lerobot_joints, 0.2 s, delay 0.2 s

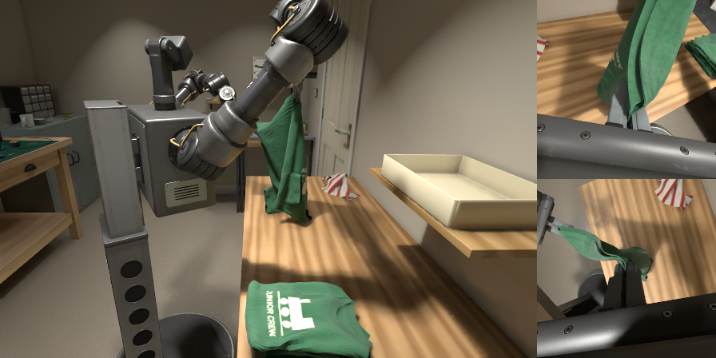R joints 148 33 -99 105 -64 41 -54, 458 -120 498, 29 43 -85, 82 -57 -1, 3. L joints 120 44 -91 140 -44 -4 -47, 425 61 333, 34 -71 -61, -90 -43 0, 3. Torso joints 678. Base. Camera -172 -943 566, 51 79 -34, 85 -53 2
{"right_j1.pos": 148.4, "right_j2.pos": 33.1, "right_j3.pos": -99.0, "right_j4.pos": 105.0, "right_j5.pos": -63.9, "right_j6.pos": 40.7, "right_j7.pos": -53.6, "right_grip.pos": 2, "left_j1.pos": 119.8, "left_j2.pos": 43.6, "left_j3.pos": -90.7, "left_j4.pos": 139.7, "left_j5.pos": -44.0, "left_j6.pos": -4.2, "left_j7.pos": -47.5, "left_grip.pos": 3, "t1.pos": 678.1, "forward.pos": 0.0, "left.pos": 0.0, "turn_left.pos": 0.0}

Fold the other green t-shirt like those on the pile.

{"right_j1.pos": 150.7, "right_j2.pos": 33.4, "right_j3.pos": -98.2, "right_j4.pos": 108.9, "right_j5.pos": -67.1, "right_j6.pos": 42.1, "right_j7.pos": -48.5, "right_grip.pos": 0, "left_j1.pos": 131.8, "left_j2.pos": 44.6, "left_j3.pos": -90.7, "left_j4.pos": 135.9, "left_j5.pos": -50.8, "left_j6.pos": 14.0, "left_j7.pos": -42.5, "left_grip.pos": 0, "t1.pos": 678.7, "forward.pos": 0.0, "left.pos": 0.0, "turn_left.pos": 0.0}
